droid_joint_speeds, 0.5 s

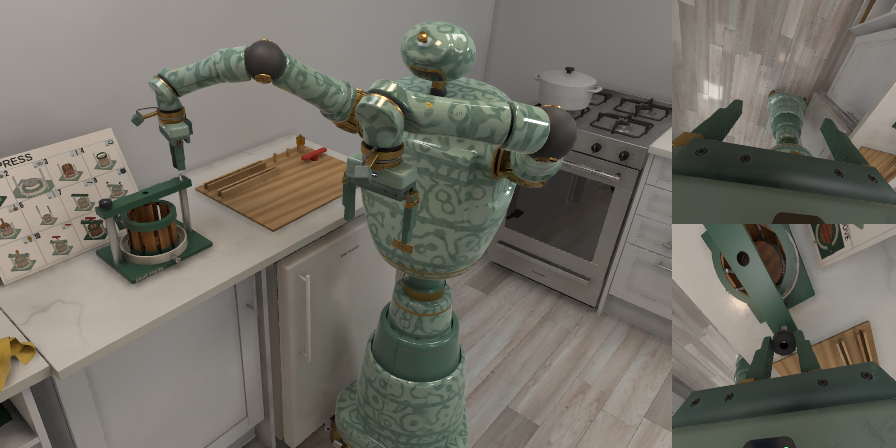R joints 131 8 115 87 26 80 -80, 380 -572 235, -1 0 -100, -35 -94 0, 30. L joints 130 23 -107 73 163 -121 89, 504 145 379, 0 0 -100, 0 -100 0, 110. Torso joints 396. Base. Camera 1223 599 894, -68 -52 -52, -61 79 2

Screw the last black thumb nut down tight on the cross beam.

[-0.08, 0.03, 0.06, 0.05, 0.15, -0.15, -0.01, 0.82, 0.00, 0.00, 0.00, 0.00, 0.00, 0.00, 0.00, 0.00, 0.000, 0.000, 0.000, 0.000]
